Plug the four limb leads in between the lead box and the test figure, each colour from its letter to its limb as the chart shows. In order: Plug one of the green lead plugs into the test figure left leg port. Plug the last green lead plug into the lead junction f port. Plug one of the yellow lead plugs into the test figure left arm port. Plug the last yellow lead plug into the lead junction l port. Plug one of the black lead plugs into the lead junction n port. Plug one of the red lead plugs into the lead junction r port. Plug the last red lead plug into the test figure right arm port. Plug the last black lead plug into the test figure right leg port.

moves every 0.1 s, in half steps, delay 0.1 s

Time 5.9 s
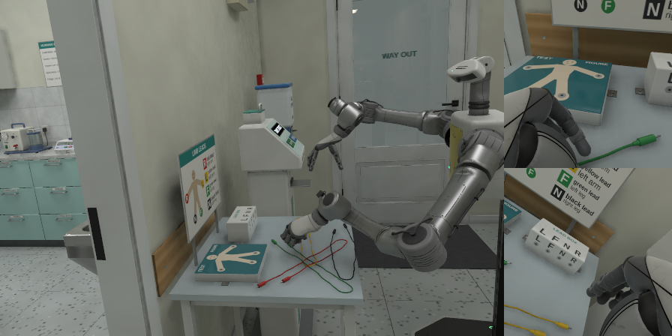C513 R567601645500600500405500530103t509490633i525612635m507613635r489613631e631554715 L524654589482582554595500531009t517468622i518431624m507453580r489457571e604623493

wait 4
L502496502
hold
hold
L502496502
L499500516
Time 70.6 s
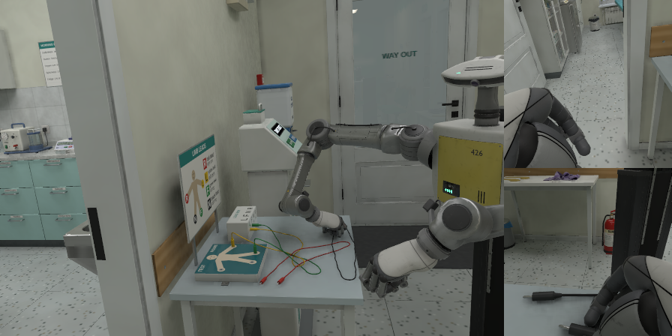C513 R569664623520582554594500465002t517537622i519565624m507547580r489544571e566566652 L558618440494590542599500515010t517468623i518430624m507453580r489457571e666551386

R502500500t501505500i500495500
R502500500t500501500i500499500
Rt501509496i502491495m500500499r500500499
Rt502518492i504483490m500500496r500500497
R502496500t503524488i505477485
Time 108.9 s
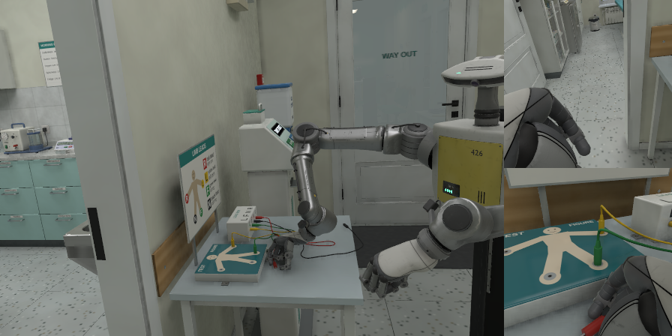C513 R506663559457582462434500575019t516525622i517576624m507547580r489543571e547564619 L558618439493590542599500515010t517468623i518430624m507453580r489457571e666551386

R513500509500466500500t501507499i501493498m500500498r500500498e512480531
R515498511500460500500t501514496i502486495m500500497r500500497
R515498509500458500500t501515496i502485495m500500496r500500497
R513498509498456500500t501516495i502486495m500500496r500500497
R511500507498456500500t499494503i499507504m500500502r500500503e538520577
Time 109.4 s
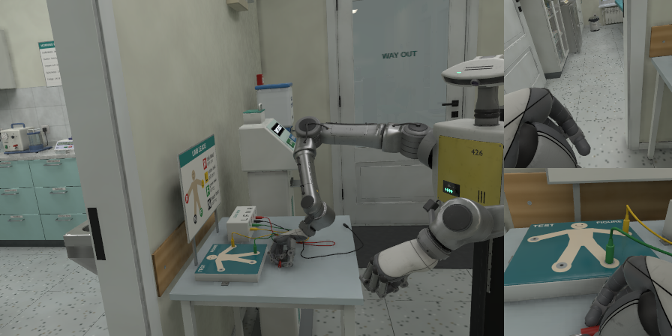C513 R509664560473582450412500548000t518539619i519562620m507547576r489543568e551559630 L558618439493590542599500515010t517468623i518430624m507453580r489457571e666551386

R509498507498458500500t498491503i498510505m500500502e551542598
R505496512498462500500t498488504i498511505e548538583
R501494510498476502500t499494502i499504502m499500502e529516546
Rt500499500m499501503
Rt500501499
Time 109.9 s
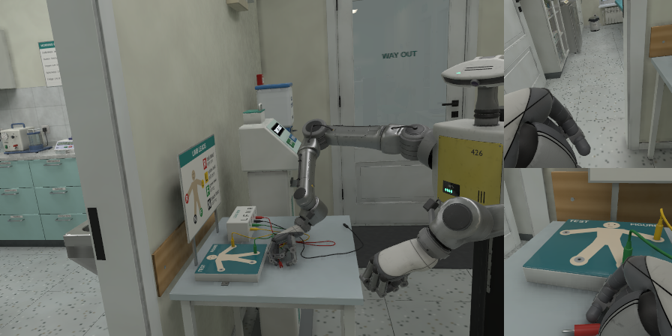C513 R511663561486582444403500524013t516529623i517572625m506547579r489543572e560565645 L558618440493590542599500515010t517468623i518430624m507453580r489457571e666551386

Rt500502499i500498499
R502500502500500500500
R498498504
R492498505t500501500i500497499
Rt501505500i501494500
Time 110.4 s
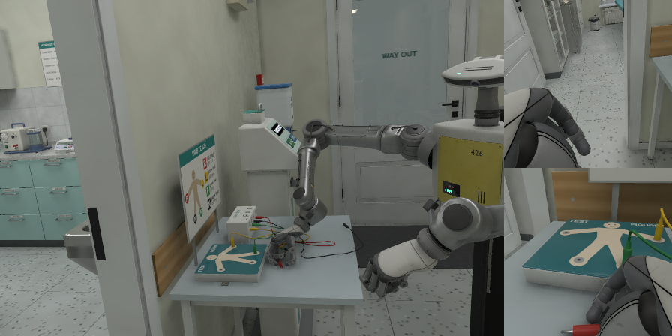C513 R510663562486582444403500524011t517531622i518571624m506547580r489543572e560565646 L558618440493590542599500515010t517468623i518430624m507453580r489457571e666551386

R498500500
Rt501505500i501495500
Rt501505500i501494500
Rt501505500
Rt501505500i500494500
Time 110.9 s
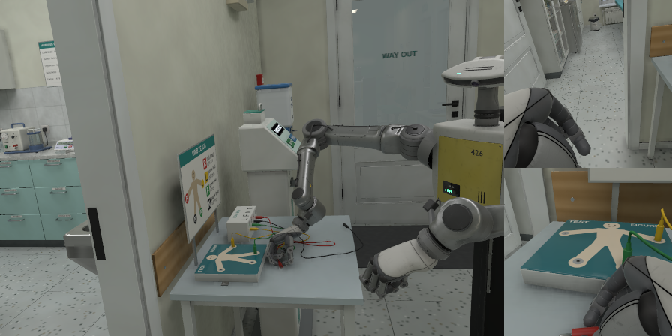C513 R509664562486582444403500524001t518538622i519563625m506547580r489543572e560565645 L558618439494590542599500515010t517468623i518430624m507453580r489457571e666551386

Rt500504498i500495497r500500499
Rt501513495i502486492m500500497r500500497
Rt502522490i504479486
Rt503524489i505478486m500500496r500500497
Rt503525488m500500497r500500497
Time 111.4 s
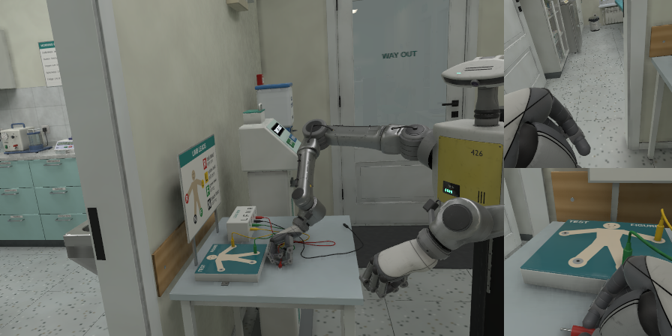C513 R509664562486582444403500524000t518540622i520560623m506547577r489543569e560565645 L558618439494590542599500515010t517468623i518430624m507453580r489457571e666551386

R502500502t503524488i504478487m500500497r500500497
Rt503524488m500500497r500500497
R502502500t503524488m500500497r500501497
Rt503524488m500500497r500501497
Rt502525488m500500497r500501497
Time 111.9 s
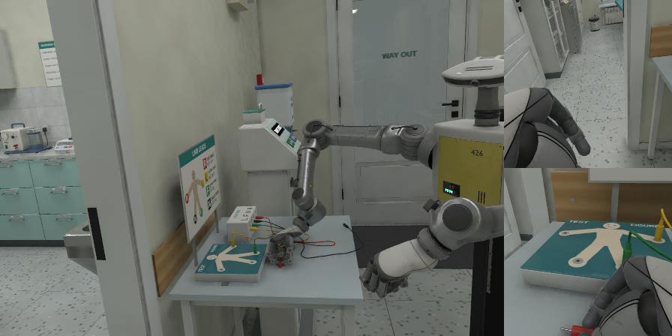C513 R509664562486582444403500524000t518540622i519560623m507547572r489544564e560565645 L558618439493590542599500515010t517468623i518430624m507453580r489457571e666551386

R502496500t502525488m500500497r500501497
R502490502t502525488m500500497
R502480500t502524488m500501497r500501499
R502468500t503524487r500501499
R502462500t503524487
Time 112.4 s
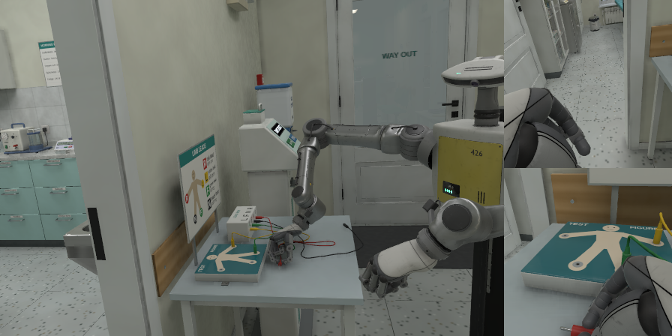C513 R509660562486582444403500524000t518540623i519560623m507548568r489546561e561563646 L558618439494590542599500515010t517468623i518430624m507453580r489457571e666551386

R502462500t502524487
R502476500t502524487
Rt502524487
Rt502524487
Rt502524487
R500494500502500498500t502524487
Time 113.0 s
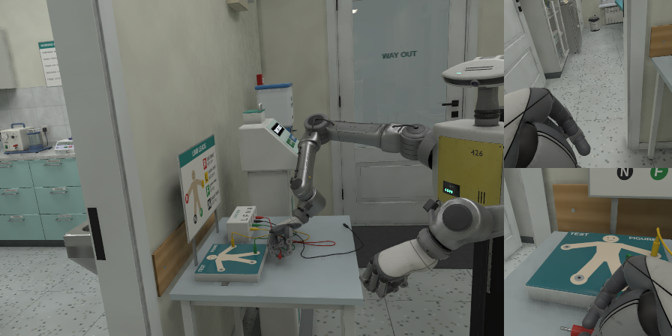C513 R509656562486582444403500524000t518540622i519560623m507548568r489546560e562560647 L558618439494590542599500515010t517468623i518430624m507453580r489457571e666551386

R490476497512496497500t502525487
R477456490526494494500t502525487
R463454483539490491500t502525487i504479487
R450460478547488490500t502524487e457436407
R444468474554486492500t502524487
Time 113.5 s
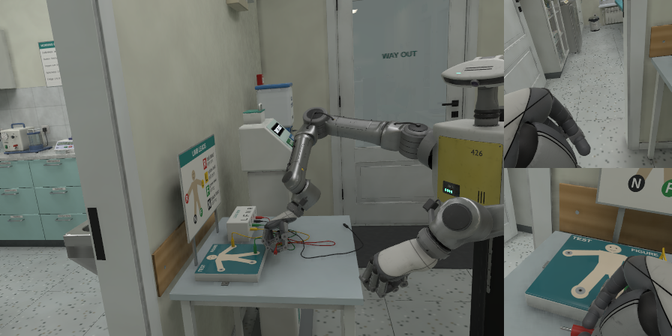C513 R504649560493592462402500520000t518540622i520560623m507548568r489546560e557548636 L558618440493590542599500515010t517468623i518430624m507453580r489457571e666551386

R442474472556486492500t502524487
R444478474558486492500t502524487
R446480474558486494500t503524487
R448480476556484498500t503524487
R448482476556486500500t503524487
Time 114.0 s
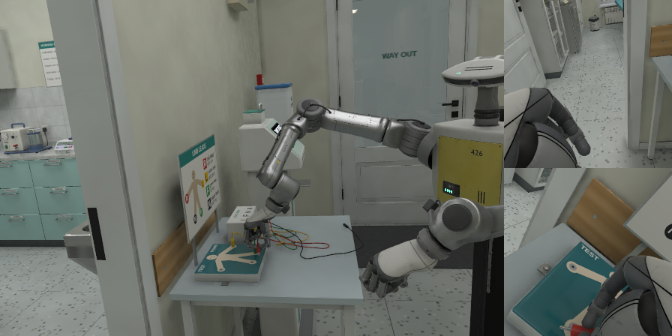C513 R489643556502599510400501507000t518541622i520560623m507548568r489546560e548541608 L558618439494590542599500515010t517468623i518430624m507453580r489457571e666551386

R446484476556486500500t503524487
R446484474556486502500t503524487
R444486474556486504500t503524487
R442486474557486506500t503524487
R442492476557486506500t503524487
